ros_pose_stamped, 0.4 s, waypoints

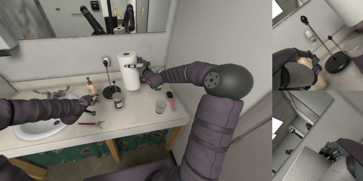R 734 -109 400, 64 77 0, 77 -64 1, 109, tips 15 -24 137, 21 99 140, 3 100 141, -13 101 137, -28 104 121. L 597 190 156, 41 -9 -91, -89 19 -42, 0, tips 34 -88 105, 30 -117 140, 5 -31 67, -9 -29 61, -21 -30 56. Camera 54 -15 762, 72 -14 -68, -19 -98 0
right_pose: {position: {x: 0.7342, y: -0.1087, z: 0.3997}, orientation: {x: -0.638, y: -0.304, z: -0.640, w: 0.300}}
right_gripper: {position: 0.1091}
right_thumb: {thumb_x: 0.0149, thumb_y: -0.0243, thumb_z: 0.1374}
right_index: {index_x: 0.0205, index_y: 0.0993, index_z: 0.1398}
right_middle: {middle_x: 0.0033, middle_y: 0.1002, middle_z: 0.1411}
right_ring: {ring_x: -0.0130, ring_y: 0.1008, ring_z: 0.1369}
right_little: {little_x: -0.0277, little_y: 0.1035, little_z: 0.1211}
left_pose: {position: {x: 0.5970, y: 0.1904, z: 0.1558}, orientation: {x: -0.614, y: 0.759, z: -0.169, w: 0.135}}
left_gripper: {position: 0.0000}
left_thumb: {thumb_x: 0.0344, thumb_y: -0.0882, thumb_z: 0.1055}
left_index: {index_x: 0.0296, index_y: -0.1174, index_z: 0.1401}
left_middle: {middle_x: 0.0053, middle_y: -0.0311, middle_z: 0.0670}
left_ring: {ring_x: -0.0087, ring_y: -0.0295, ring_z: 0.0609}
left_little: {little_x: -0.0214, little_y: -0.0301, little_z: 0.0560}

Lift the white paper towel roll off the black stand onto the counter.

right_pose: {position: {x: 0.7209, y: -0.1269, z: 0.2738}, orientation: {x: -0.638, y: -0.304, z: -0.640, w: 0.300}}
right_gripper: {position: 0.0942}
right_thumb: {thumb_x: 0.0152, thumb_y: -0.0045, thumb_z: 0.1430}
right_index: {index_x: 0.0206, index_y: 0.0882, index_z: 0.1406}
right_middle: {middle_x: 0.0042, middle_y: 0.0914, middle_z: 0.1406}
right_ring: {ring_x: -0.0128, ring_y: 0.0975, ring_z: 0.1373}
right_little: {little_x: -0.0277, little_y: 0.1036, little_z: 0.1211}
left_pose: {position: {x: 0.5951, y: 0.1926, z: 0.1577}, orientation: {x: -0.614, y: 0.759, z: -0.168, w: 0.135}}
left_thumb: {thumb_x: 0.0347, thumb_y: -0.0884, thumb_z: 0.1054}
left_index: {index_x: 0.0296, index_y: -0.1175, index_z: 0.1400}
left_middle: {middle_x: 0.0053, middle_y: -0.0311, middle_z: 0.0669}
left_little: {little_x: -0.0213, little_y: -0.0302, little_z: 0.0565}
